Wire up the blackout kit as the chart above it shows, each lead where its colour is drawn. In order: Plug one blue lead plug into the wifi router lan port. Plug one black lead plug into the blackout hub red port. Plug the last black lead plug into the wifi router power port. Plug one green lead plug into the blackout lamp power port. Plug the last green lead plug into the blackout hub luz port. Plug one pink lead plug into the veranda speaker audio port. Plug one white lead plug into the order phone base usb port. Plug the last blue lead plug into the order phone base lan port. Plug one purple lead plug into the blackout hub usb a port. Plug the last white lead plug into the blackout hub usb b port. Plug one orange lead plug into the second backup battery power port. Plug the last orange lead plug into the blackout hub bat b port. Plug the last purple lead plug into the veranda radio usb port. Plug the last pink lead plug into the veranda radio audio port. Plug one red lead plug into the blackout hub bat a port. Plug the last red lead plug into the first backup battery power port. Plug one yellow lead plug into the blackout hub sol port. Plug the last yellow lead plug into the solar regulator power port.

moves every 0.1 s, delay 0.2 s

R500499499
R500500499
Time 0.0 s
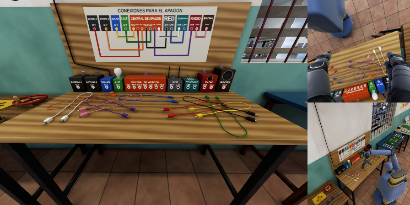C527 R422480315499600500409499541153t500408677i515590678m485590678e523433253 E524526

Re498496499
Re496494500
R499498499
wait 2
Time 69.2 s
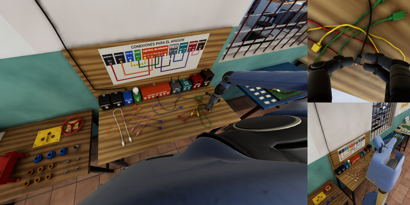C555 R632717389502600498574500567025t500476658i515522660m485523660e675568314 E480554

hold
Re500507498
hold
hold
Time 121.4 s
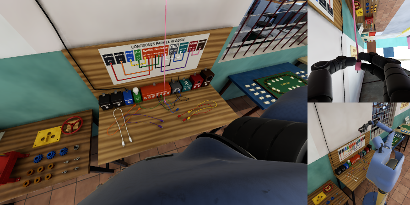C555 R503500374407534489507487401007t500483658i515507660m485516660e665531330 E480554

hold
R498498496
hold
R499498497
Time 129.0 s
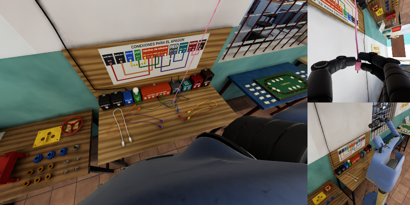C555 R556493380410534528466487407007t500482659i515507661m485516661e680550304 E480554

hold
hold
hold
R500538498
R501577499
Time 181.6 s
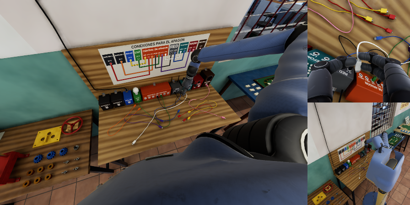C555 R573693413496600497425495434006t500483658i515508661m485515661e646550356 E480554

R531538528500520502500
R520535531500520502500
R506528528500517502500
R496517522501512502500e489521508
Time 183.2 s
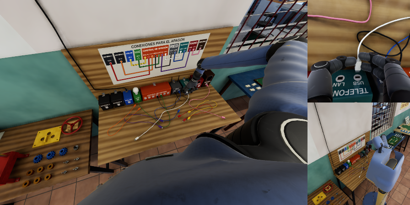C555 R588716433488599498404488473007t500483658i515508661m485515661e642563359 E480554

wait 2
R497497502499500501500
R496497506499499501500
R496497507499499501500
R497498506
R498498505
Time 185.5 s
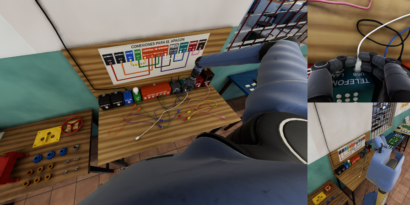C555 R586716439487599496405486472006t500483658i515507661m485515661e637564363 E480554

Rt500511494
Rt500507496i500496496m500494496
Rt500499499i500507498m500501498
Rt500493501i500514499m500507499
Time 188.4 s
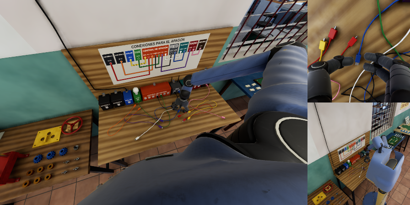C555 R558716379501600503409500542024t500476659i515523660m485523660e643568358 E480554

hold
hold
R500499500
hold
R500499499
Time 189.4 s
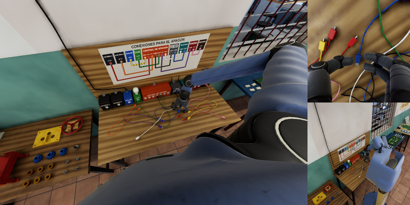C555 R558718379498600503410497543024t500476659i515523660m485523660e645568357 E480554

R500514499
R499512499
R499509498
R499505498
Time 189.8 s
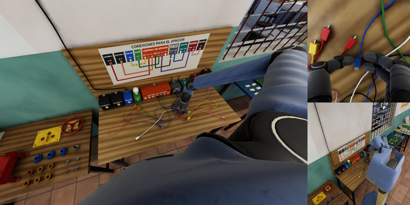C555 R558724380496600505410494543024t500476659i515522660m485523660e646571355 E480554

hold
Rt500499501
hold
R499500499t500502501i500496500m500496500
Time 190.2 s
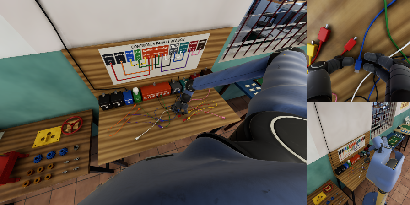C555 R558725380496600505410494543024t500477658i515522660m485523660e645572356 E480554

Rt500503501i500495500m500495500
Rt500504501i500495500m500495500
Rt500503501i500495500m500495500
Rt500503501i500495500m500495500
Ri500495500m500495500
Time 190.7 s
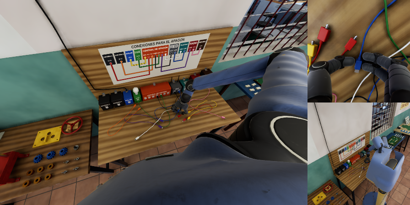C555 R558725380496600505410494543015t500480658i515517660m485517660e645572356 E480554

Rt500503501i500495500m500495500
Rt500498501i500494500m500501500
Ri500494499
Ri500494499
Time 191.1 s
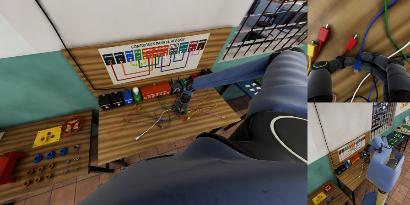C555 R558725380496600505410494543010t500481658i515512661m485514661e645572356 E480554

Rt500502500i500498499m500498499
Rt500506498i500496497m500494498
Rt500510496i500493495m500491496
Rt500511495i500491495m500490496
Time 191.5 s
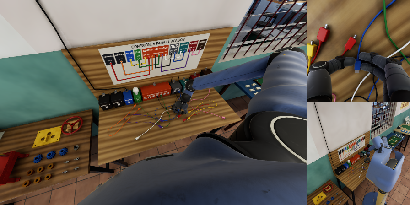C555 R558725380496600505410494543010t500480658i515509661m485515660e645572356 E480554

hold
Rt500511495
hold
hold
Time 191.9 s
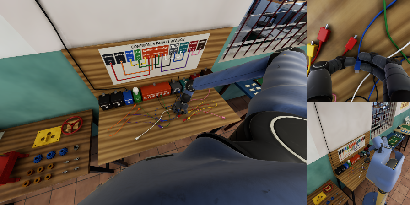C555 R558725380496600505410494543007t500482658i515509660m485514660e645572356 E480554

hold
R499490500
R501478502500499501500e509489493
R509465509501496501500e517480486
R519457517501492500500
R527456526500488500500
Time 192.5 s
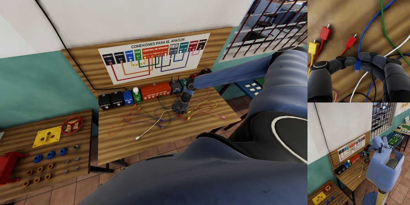C555 R558719380495600505409493542007t500482658i515509660m485514660e649567352 E480554

R532461533500485500500
R537474539500483500500
R540488542500482500500
R542501544501481500500e503495497
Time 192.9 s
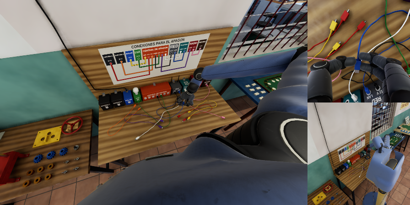C555 R570702393493600505403492524007t500482658i515509660m485514660e658560343 E480554

R542510543501481500500
R541514544501481500500
R539516543501482500500
R531519544502483501500
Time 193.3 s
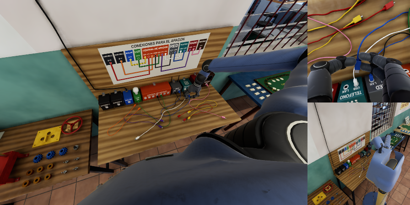C555 R588703412491600502401491496007t500482658i515509660m485514660e658558343 E480554

R521521543502485502500e477507524
R509520536502490502500
R498515525502494502500
R496508511
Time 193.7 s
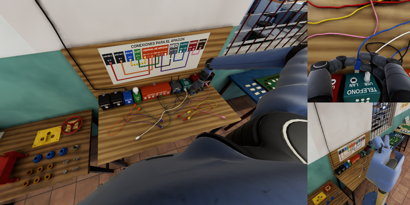C555 R600715432487599500405487471007t500482658i515509660m485514660e649562352 E480554

R498501502
Rt500510496
Rt500508497i500493497m500492497
R499498499501500500500
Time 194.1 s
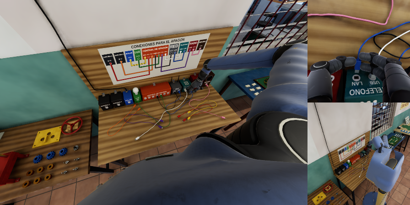C555 R600717436486599501406487469007t500482658i515509660m485514660e647564354 E480554

hold
Rt500509496i500492496m500492496
hold
R499498500
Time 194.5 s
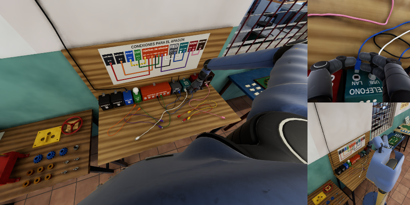C555 R600717436486599502406487469007t500482659i515509661m485514661e648564354 E480554

R497498504502501498500
R496498507503501497500
R496498506
R497498505501500499500i500492495
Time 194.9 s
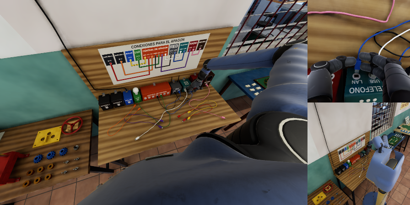C555 R599717438488599504405490469007t500482659i515509661m485514661e647564355 E480554

R498498505t500510494i500491494m500490495
R498499505t500512494i500490494
R498499504t500510495i500492495m500491495
R497499504t500511494i500491495m500490495
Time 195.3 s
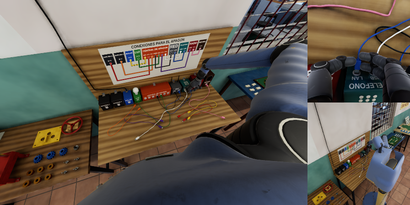C555 R598717441488599505405491469007t500482659i515509661m485514661e645564356 E480554

R497499505t500512493i500490494m500489494
R497499506
R497499508t500512494
R497499509
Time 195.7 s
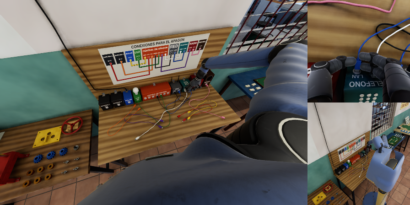C555 R598717442488599505405490469007t500482659i515509660m485514661e644565358 E480554

R496499510
R495499510
hold
hold
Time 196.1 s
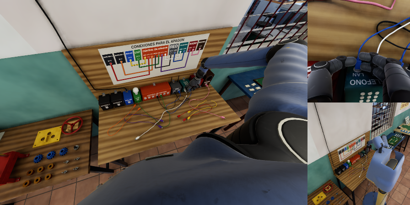C555 R597717445488599505405490469007t500482659i515509660m485515661e642565360 E480554

hold
R498499501
R499499497e498499502
hold
hold
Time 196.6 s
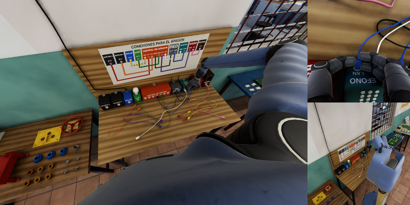C555 R598717444488599505405490469007t500482659i515509660m485514661e643565359 E480554

R498499498
hold
Ri500491495
Rt500508496i500496497m500494496
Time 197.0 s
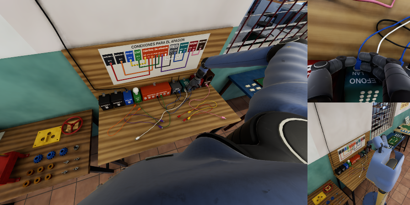C555 R598717443488599505405490469007t500482659i515508660m485514661e643564358 E480554

Rt500500499i500506499m500502498
Rt500494501i500511500m500507499
Rt500493501i500512500m500508499
Rt500494501i500510501m500507500
Rt500498499i500505500m500506501
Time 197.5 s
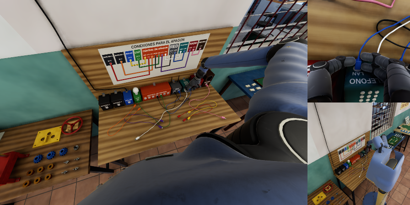C555 R597717443488599505405491469021t500477659i515520660m485520659e643564358 E480554

Rt500500499m500505501
hold
Rm500504502
R500497498m500503502
R501488494500499499500
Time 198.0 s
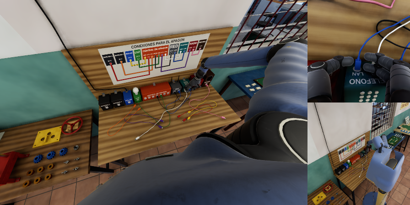C555 R597717443488599505405490469025t500476658i515523660m485523659e643564358 E480554

R502478488500495498500
R499473476499484496500m500498500
R492474465499473495500e510493492
R482483464499464495500e504496496
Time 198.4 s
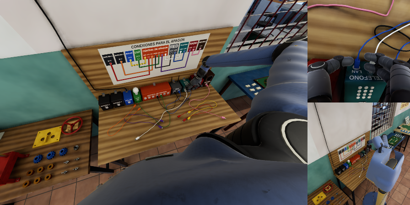C555 R597708436492600503411494454026t500476658i515523660m485525661e647560354 E480554

R473494468499459497500
R467499471499458499500
R466499471499458499500
R467498470500458499500e494504505
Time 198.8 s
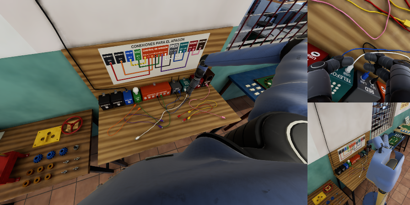C555 R588705425495600499446497416025t500476658i515523660m485523660e648558354 E480554

R468498469500458500500
R469499469500458500500
R467499470500458500500e490505509
R467499470501458500500e491507508
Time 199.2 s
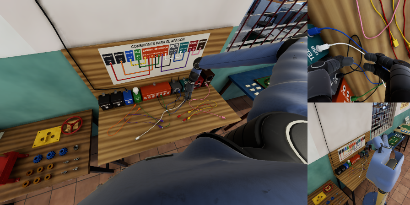C555 R574705412497600497506497400025t500476658i515523660m485523660e646558356 E480554

R467499470501459500500
R467498470501458500500
R467498470500458500500
R467499470500458500500
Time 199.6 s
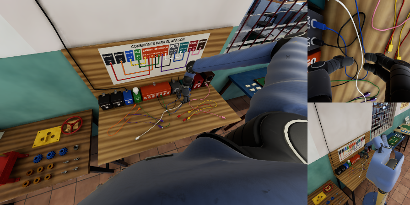C555 R560705400500600497564498423025t500476658i515523660m485523660e641559360 E480554

R467499469500458500500e481498516
R468499469500459501500e479497516
R467498470501458501500e483506512
R468499470501458501500e486514509
